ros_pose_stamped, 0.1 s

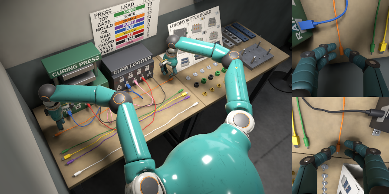R 605 -289 68, 0 -1 -100, 98 19 0, 17, tips 0 -18 145, 12 17 146, -12 17 146. L 602 362 70, -1 3 -100, -98 20 2, 16, tips 0 17 146, 12 -17 147, -12 -16 147. Base. Camera -78 385 1025, 50 -38 -78, -56 -83 5
right_pose: {position: {x: 0.6047, y: -0.2891, z: 0.0685}, orientation: {x: 0.637, y: 0.771, z: -0.004, w: 0.004}}
right_gripper: {position: 0.0174}
right_thumb: {thumb_x: 0.0000, thumb_y: -0.0178, thumb_z: 0.1451}
right_index: {index_x: 0.0115, index_y: 0.0168, index_z: 0.1463}
right_middle: {middle_x: -0.0115, middle_y: 0.0167, middle_z: 0.1461}
left_pose: {position: {x: 0.6024, y: 0.3624, z: 0.0698}, orientation: {x: -0.633, y: 0.774, z: 0.015, w: 0.005}}
left_gripper: {position: 0.0162}
left_thumb: {thumb_x: 0.0000, thumb_y: 0.0169, thumb_z: 0.1457}
left_index: {index_x: 0.0115, index_y: -0.0168, index_z: 0.1468}
left_middle: {middle_x: -0.0115, middle_y: -0.0159, middle_z: 0.1467}
base: {forward: 0.0000, left: 0.0000, turn_left: 0.000}

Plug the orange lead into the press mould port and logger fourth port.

right_pose: {position: {x: 0.6026, y: -0.3035, z: 0.0585}, orientation: {x: 0.676, y: 0.737, z: -0.004, w: 0.004}}
right_gripper: {position: 0.0170}
right_thumb: {thumb_x: 0.0000, thumb_y: -0.0176, thumb_z: 0.1451}
right_index: {index_x: 0.0115, index_y: 0.0173, index_z: 0.1463}
right_middle: {middle_x: -0.0115, middle_y: 0.0171, middle_z: 0.1458}
left_pose: {position: {x: 0.6027, y: 0.3777, z: 0.0588}, orientation: {x: -0.669, y: 0.743, z: 0.015, w: 0.004}}
left_gripper: {position: 0.0160}
left_thumb: {thumb_x: 0.0000, thumb_y: 0.0167, thumb_z: 0.1457}
left_index: {index_x: 0.0115, index_y: -0.0169, index_z: 0.1465}
left_middle: {middle_x: -0.0115, middle_y: -0.0156, middle_z: 0.1467}
base: {forward: -0.0001, left: 0.0000, turn_left: 0.000}
